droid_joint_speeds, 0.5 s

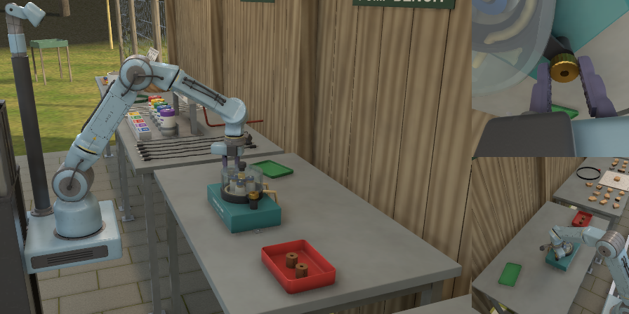R joints 12 29 1 93 -19 68 94, 573 -106 113, 0 0 -100, -83 56 0, 28. Torso joints 395. Base. Camera 102 -1548 671, 30 90 -32, 95 -32 -1

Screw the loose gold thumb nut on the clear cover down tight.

[-0.24, -0.02, -0.38, 0.06, 0.22, -0.01, 1.33, 0.47, -0.001, 0.000, 0.000, 0.000]
